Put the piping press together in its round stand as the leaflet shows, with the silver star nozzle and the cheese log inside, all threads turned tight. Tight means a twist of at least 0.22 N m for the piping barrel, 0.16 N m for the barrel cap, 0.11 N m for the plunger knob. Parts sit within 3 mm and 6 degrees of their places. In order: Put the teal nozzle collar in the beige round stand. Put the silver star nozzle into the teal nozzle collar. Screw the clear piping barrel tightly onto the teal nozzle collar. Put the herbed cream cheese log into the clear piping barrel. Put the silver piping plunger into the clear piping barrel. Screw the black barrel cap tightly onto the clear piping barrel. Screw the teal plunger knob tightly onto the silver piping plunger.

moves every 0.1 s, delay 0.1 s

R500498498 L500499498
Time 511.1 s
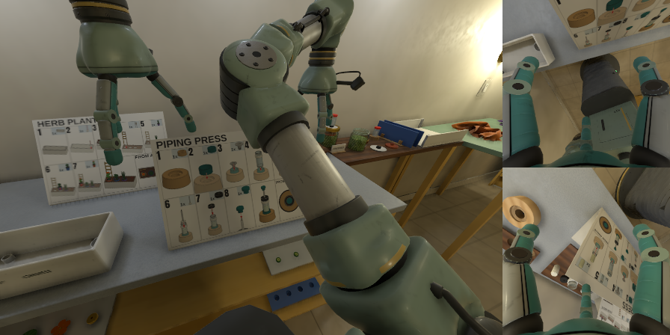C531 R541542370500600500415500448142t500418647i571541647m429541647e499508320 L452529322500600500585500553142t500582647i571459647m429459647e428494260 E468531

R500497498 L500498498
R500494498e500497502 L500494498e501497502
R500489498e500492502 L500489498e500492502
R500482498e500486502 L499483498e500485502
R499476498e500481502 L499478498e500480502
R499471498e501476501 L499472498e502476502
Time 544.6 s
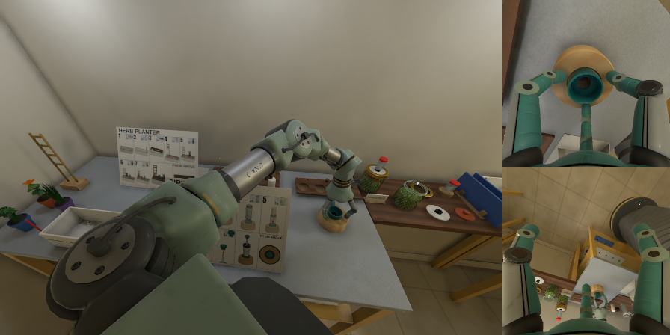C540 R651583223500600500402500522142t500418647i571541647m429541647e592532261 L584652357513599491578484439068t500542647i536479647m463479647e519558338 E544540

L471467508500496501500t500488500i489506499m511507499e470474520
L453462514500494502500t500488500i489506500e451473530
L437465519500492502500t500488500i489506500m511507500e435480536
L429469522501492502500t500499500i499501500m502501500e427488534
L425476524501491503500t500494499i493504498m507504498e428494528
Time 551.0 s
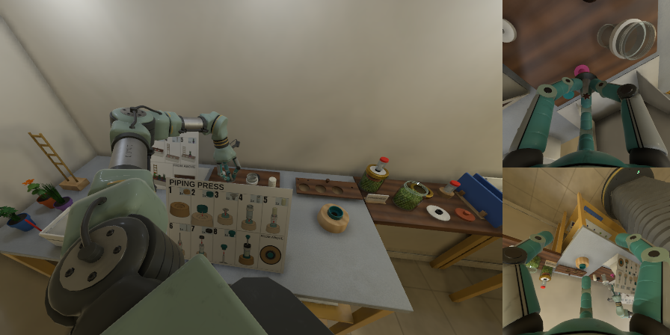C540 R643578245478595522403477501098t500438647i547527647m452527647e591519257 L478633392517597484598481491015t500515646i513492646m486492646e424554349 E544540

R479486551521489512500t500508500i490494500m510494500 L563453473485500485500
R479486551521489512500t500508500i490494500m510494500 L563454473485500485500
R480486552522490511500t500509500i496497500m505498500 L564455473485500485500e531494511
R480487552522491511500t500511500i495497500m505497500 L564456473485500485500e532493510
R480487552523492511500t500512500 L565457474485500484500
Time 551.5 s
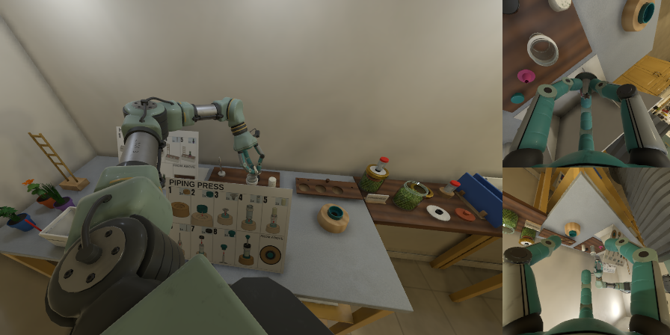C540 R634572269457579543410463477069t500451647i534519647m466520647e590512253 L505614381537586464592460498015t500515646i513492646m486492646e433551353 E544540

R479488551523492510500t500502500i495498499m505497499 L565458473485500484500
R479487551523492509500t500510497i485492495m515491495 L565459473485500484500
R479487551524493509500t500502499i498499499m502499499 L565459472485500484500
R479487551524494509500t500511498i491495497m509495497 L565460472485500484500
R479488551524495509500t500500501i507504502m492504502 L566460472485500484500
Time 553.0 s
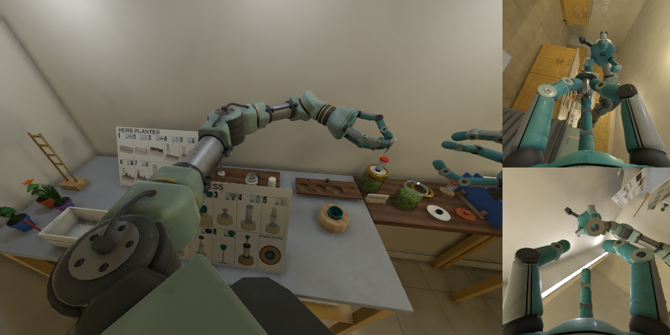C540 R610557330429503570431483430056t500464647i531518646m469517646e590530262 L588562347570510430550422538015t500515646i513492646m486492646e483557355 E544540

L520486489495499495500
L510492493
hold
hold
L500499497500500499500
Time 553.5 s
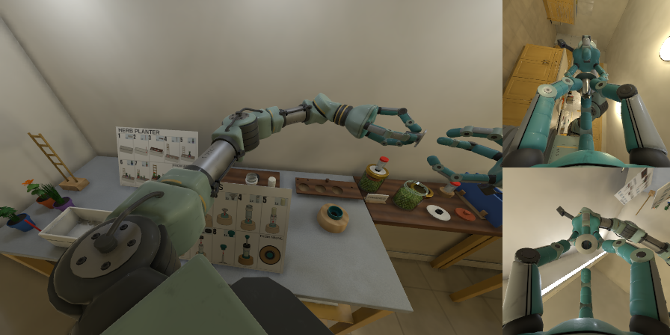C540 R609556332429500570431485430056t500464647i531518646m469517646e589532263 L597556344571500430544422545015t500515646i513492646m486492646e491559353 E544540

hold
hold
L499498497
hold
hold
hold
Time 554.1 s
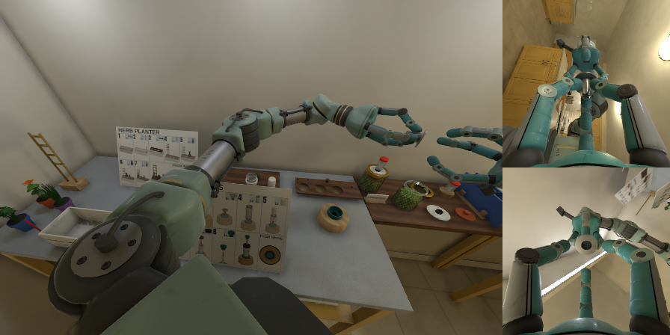C540 R609557332429500570431485430056t500464647i531518646m469517646e589532263 L597556343571499430544422545015t500515646i513492646m486492646e491560353 E544540

hold
hold
R500499494 L499499497
hold
hold
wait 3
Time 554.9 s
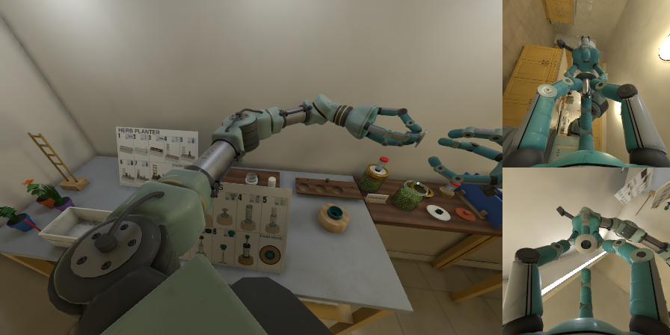C540 R609557331429500570430485430056t500464647i531518646m469517646e589531263 L597557343571499430544422545015t500515646i513492646m486492646e491560353 E544540

B500500507
B500501520
L498498498 B500501537
B501501551
B501502562
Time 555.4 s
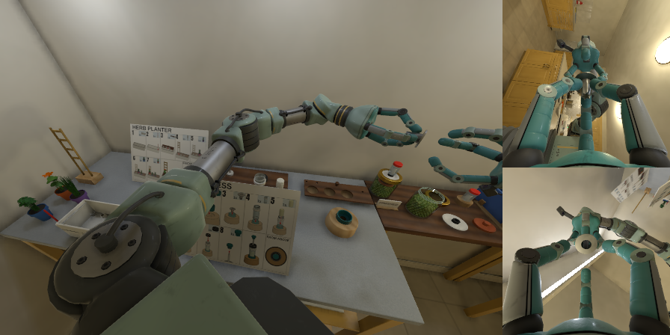C540 R609557331429500570431485430056t500464647i531518646m469517646e589531261 L597557343571500430544422545015t500515646i513492646m486492646e493560354 E544540

B501502568
B500502569
B501502566
B501502557
B500501545
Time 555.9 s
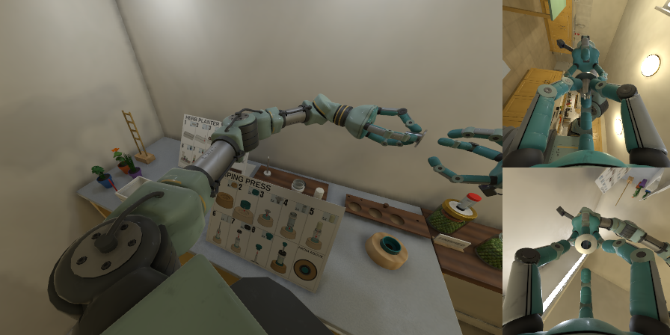C540 R609557331429500570431485430056t500464647i531518646m469517646e590531260 L597556343571499430543422545015t500515646i513492646m486492646e494560353 E544540

B500501530
hold
hold
hold
hold
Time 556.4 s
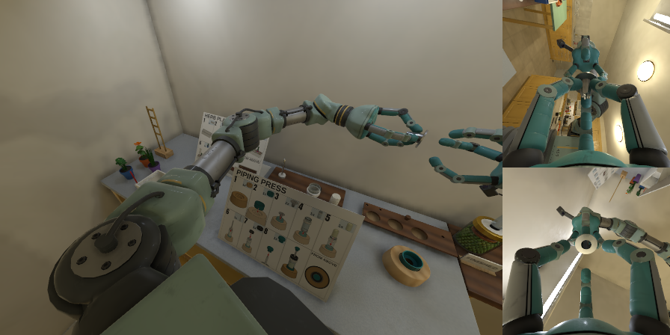C540 R609557331429500570431485430056t500464647i531518646m469517646e590532262 L597556343571499430544422545015t500515646i513492646m486492646e491560353 E544540

hold
hold
hold
hold
hold
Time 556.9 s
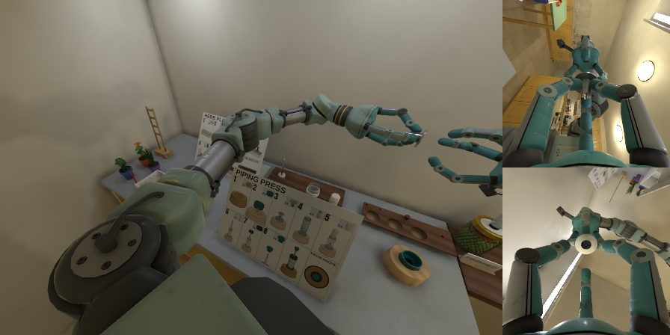C540 R609557331429500570430485430056t500464647i531518646m469517646e589531263 L597556343571499430544422545015t500515646i513492646m486492646e491560353 E544540

hold
L504499493
L509499488
L513499483
L516498481
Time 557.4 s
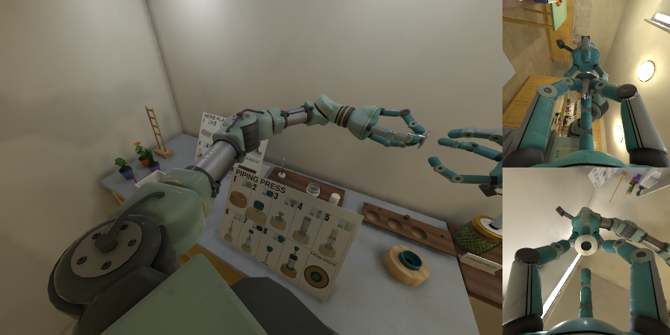C540 R609557331429500570431485430056t500464647i531518646m469517646e589531263 L599557342571499430544422545015t500515646i513492646m486492646e492560353 E544540

L515498482
L512498485
L507498489
hold
R498498497
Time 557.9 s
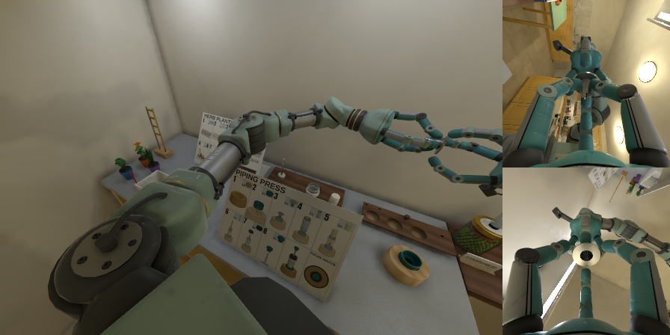C540 R609557331429500570431485430056t500464647i531518646m469517646e589531263 L604557336571499430544422545015t500515646i513492646m486492646e496560351 E544540

hold
hold
Rt500505500i496498500m504498500
hold
Rt500505500i496498500
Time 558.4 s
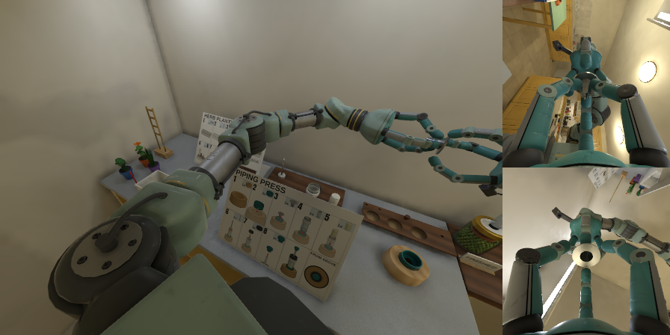C540 R609556331429500570431485430052t500466647i530517646m470517646e589531263 L604557336571499430544422545015t500515646i513492646m486492646e496560351 E544540

Rt500505500i496498500m504498500
Rt500505500i496498500m504498500
Rt500505500i496498500
Rt500501500i496497500m501500500
Rt500503499i497498499m503498499
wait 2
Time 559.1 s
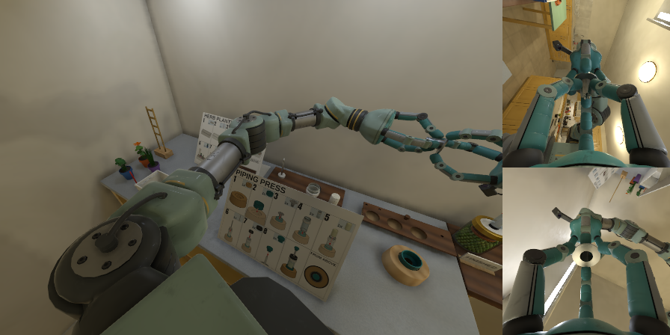C540 R609557331429500570431485430041t500472647i525514647m474515646e589531263 L604556336571499430544422545015t500515646i513492646m486492646e496560351 E544540

Lt500496498i495503498m505503498
Lt500501500i499500500m501500500
Lt500502500i501499500m499499500
Lt500503500i502499500m498499500
Lt500503500i503498500m497498500
Lt500508500i507496500m493496500
Lm494497500
Lm496498500
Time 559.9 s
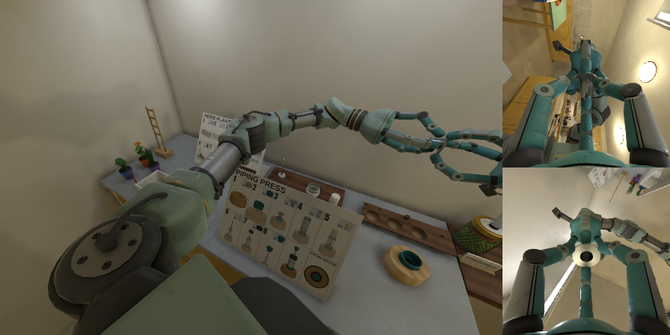C540 R609557331429500570431485430041t500472647i525514647m474514646e589531263 L604557336571499430544422545028t500522647i518489647m481489647e496560351 E544540

hold
hold
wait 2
R502499493 L491499506
R505501490500500499500 L483500513500500501500t500504500i504498500m497498500
R506509490496500496500 L477504520500499507500t500513500i511494500m489494500
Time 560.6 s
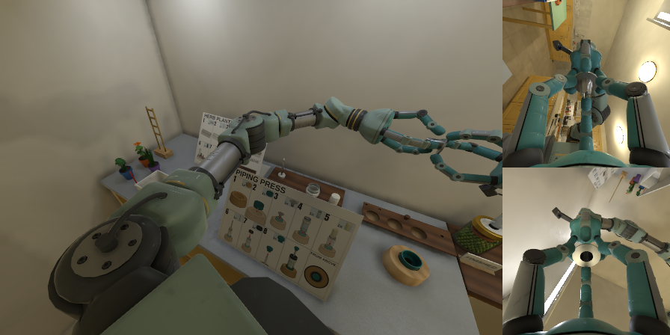C540 R609557331429500570431485430041t500472647i525514647m474514646e589531263 L603557337571499430544422545034t500525647i522487647m478487647e495560351 E544540

R503522493492500491500 L476509521499499515500t500516500i514492500m486492500
R502542494485500484500 L477517521498498527500t500513500
R502558493479500478500 L477524521497496537500
R506568490474500474500 L477529521497493543500
R511572486473500472500 L477530521498490545500
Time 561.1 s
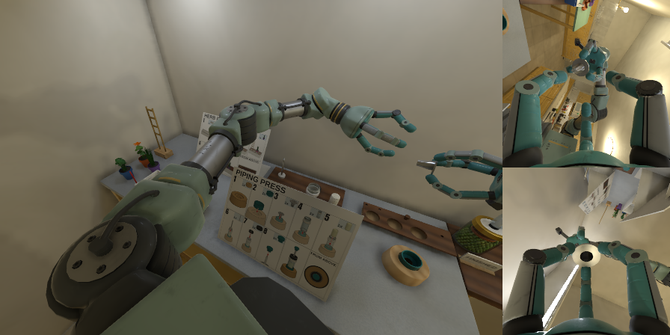C540 R611573328431527568428486432041t500472647i525515647m474514646e589534264 L594564347570520432565441548067t500542647i536479647m464479647e490554354 E544540

R516571481472500472500 L477531520499487545500
R519569477472500471500 L478531520500484545500
R523565473472500471500 L478531519501481544500
R525561472472500471500 L479531520503478542500e517471489
R526556471473501471500e488519508 L479532520504476540500e518477489
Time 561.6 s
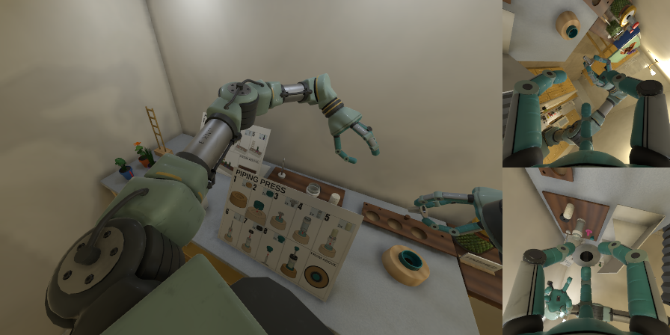C540 R620604320453575546423490437041t500472647i525515647m474514646e582544270 L584579357556562445575490565068t500542647i536479647m464479647e490541352 E544540

R526552471473500472500e492505504 L479532519505474538500e521480488
R525549472473500472500e496493501 L478535519507472536500e521488490
R522546476474500473500e499494500 L479537518509471535500e522496490
R512541487479500477500e499500500 L479542519511469533500e521506493
R502536498485500482500e500508501 L479547519513467532500e523514494
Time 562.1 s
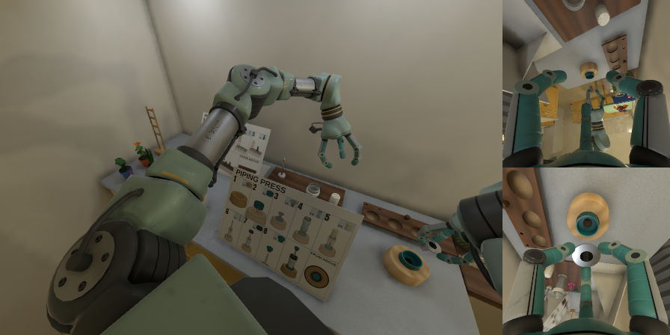C540 R631628308487599510420496440041t500472647i525515647m474514646e577546273 L575595367531590469542516589068t500542647i536479647m464479647e495532349 E544540

R495530505e501514501 L480555519515467528500e523522495
R493524506e503517500 L482561517516469525500e526529494
R494516503499500498500 L485561512514475518500e524532496
L490555507510483512500e519535496
L494543503506490506500e513536499
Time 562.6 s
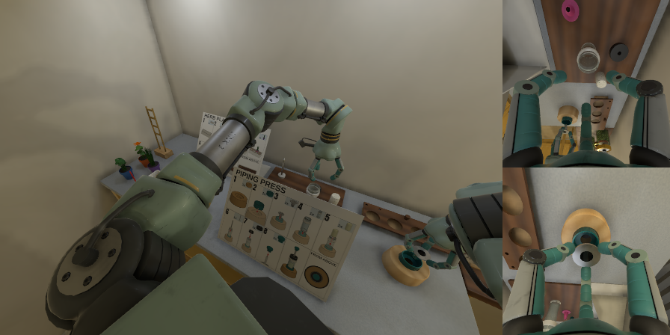C540 R630639309500600500420500440041t500472647i525515647m474514646e576549273 L566620376504600496495504600068t500542647i536479647m464479647e502540347 E544540

L496532500
L498518498
L499508498
hold
hold
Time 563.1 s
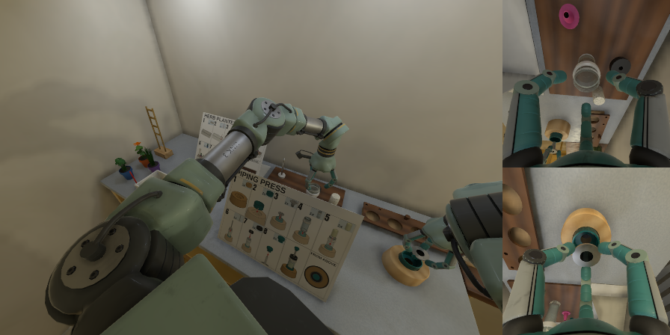C540 R630639309500600500420500440041t500472647i525515647m474514646e576550274 L565631377500600500489500599068t500542647i536479647m464479647e504549347 E544540

hold
hold
hold
R499499498
hold
R499499499
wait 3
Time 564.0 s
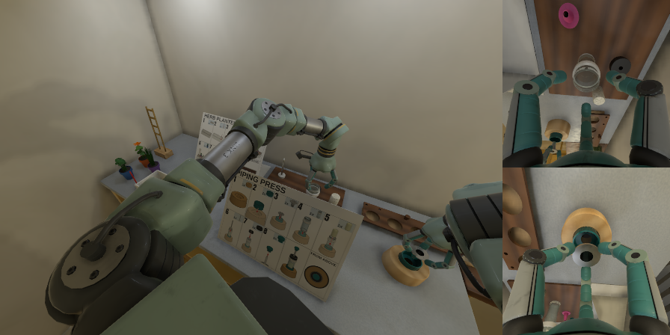C540 R630640310500600500420500440041t500472647i525515647m474514646e576550274 L566631377500600500489500599068t500542647i536479647m464479647e504549347 E544540

R500505498
R500510498499500500500
R500515498i497499499m504499499
R500516499
R499516498
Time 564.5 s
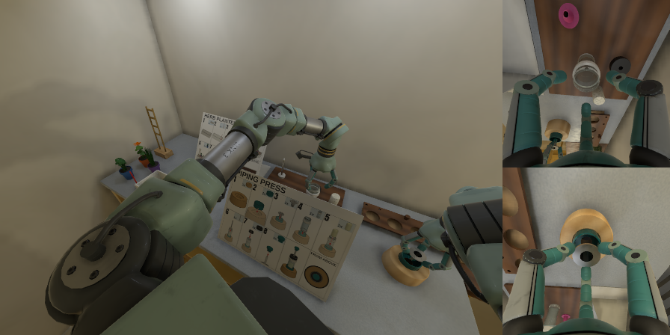C540 R630643310500600499420499440041t500472647i525515647m474515646e577553274 L566631377500600500489500599068t500542647i536479647m464479647e504549347 E544540

R499514498
hold
R499503498
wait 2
Rt500502499i498499499m503498499
Rt500501500i499500500m501499500
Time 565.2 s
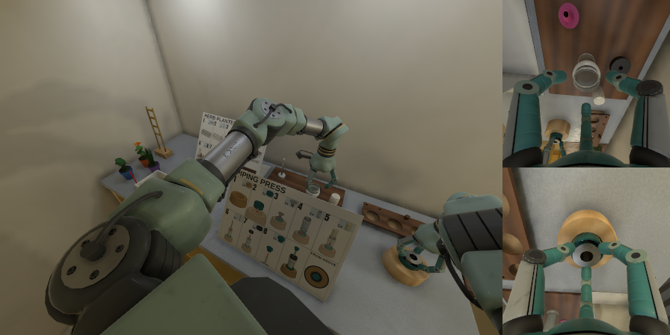C540 R630648310500600499420499440041t500472647i525515646m475515646e578557273 L566631377500600500489500599068t500542647i536479647m464479647e504549347 E544540

R499498498t500499500i501500500m499500500
Rt500498500i502501500m498501500
Rt500496500i503502500m497502500
Rt500495500i504503500m496503500
Rt500494500i504502500
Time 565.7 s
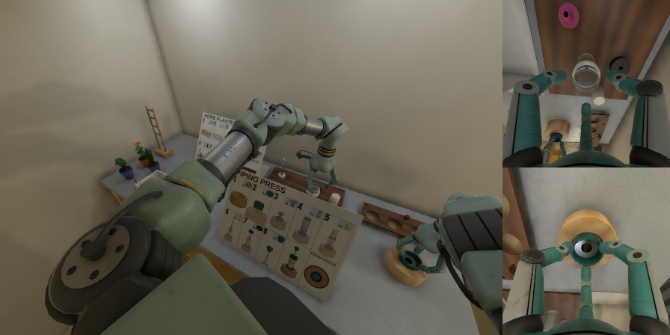C540 R630648310500600499420499440047t500469647i527516646m472516647e578558273 L566631377500600500489500599068t500542647i536479647m464479647e504549347 E544540

R499498497
hold
Ri501500500m499500500
R500492497 L499496498500496500500
R500482496 L499493498500489500500
R502466491500501500500 L499488498500478500500
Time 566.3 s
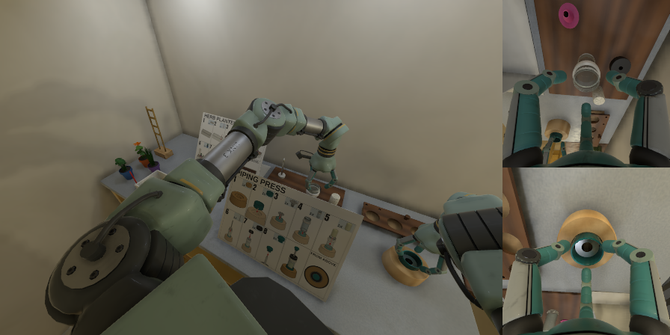C540 R630648310500600499420499440055t500464647i531518647m469518647e578557273 L566631377500600500489500599068t500542647i536479647m464479647e504549347 E544540

R505451482500503500500 L498482497500467500500
R510442470500505500500e500454496 L498480497500459500500
R515440458500508500500 L498481497500455501500
R519443450501509501500 L499490497500458501500
R522448444500510501500 L500504497500465500500
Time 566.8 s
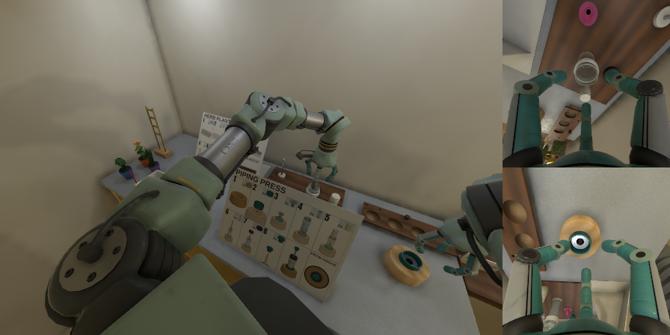C540 R633629302500600499417500444055t500464647i531518647m469518647e575540273 L565625377500600500446501584068t500542647i536479647m464479647e503545347 E544540

R523452441500511501500 L500515497500476500500
R523455440500511500500 L500520498500487500500
R524457439500511500500 L499516498
R523458439500511500500 L499509498
R521461443500511500500
